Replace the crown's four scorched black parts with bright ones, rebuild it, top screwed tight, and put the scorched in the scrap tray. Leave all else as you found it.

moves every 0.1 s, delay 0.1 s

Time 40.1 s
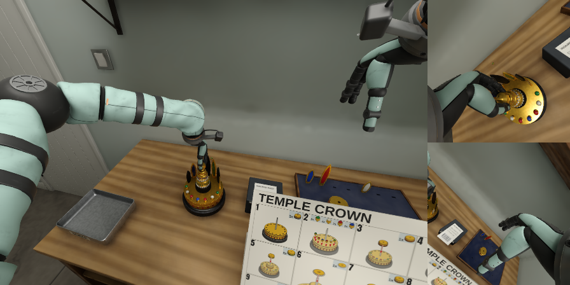C536 R557533317500600500526500597081t513490603i518589604m503590605e608505249 L487604363504594466511465407020t512477604i521445606m505444605e431525316 E515531

L498498497500446500500
L498498497500446501500e530488498
L499498497500447501500
L499498496500447500500
L499498496500452500500
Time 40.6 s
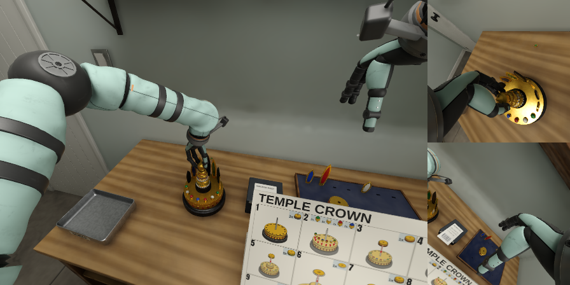C536 R557533317500600500526500597081t513490603i518589604m503590605e608505249 L487604362531594486585466461020t512477604i521445606m506444605e445519315 E515531

L500498497500471501500
hold
L500498498500499500500t503480493i498511496m499510496
Lt503483495i498510497m499509497
L500498499500501500500t502488497i499507498m500506498
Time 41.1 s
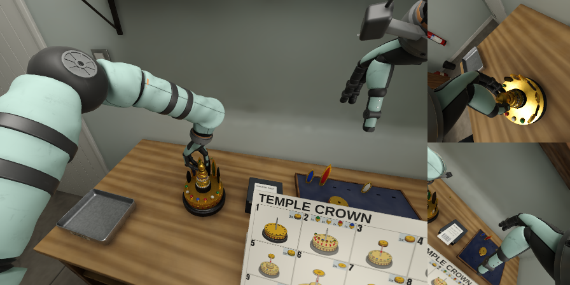C536 R557533317500600500526500597081t513490603i518589604m503590605e608505249 L487604362534594498594466494020t512477604i521445606m505444605e448518315 E515531

L500498499500502500500t500497499i500502499m500502499
L500498499500505500500t500501500i500499500m501500500
L500498499500511500500t500501500i500499500m500499500
L500498500500519500500t500502500i500499500m500498500
L500499501500534500500t500502500i500498500m500498500
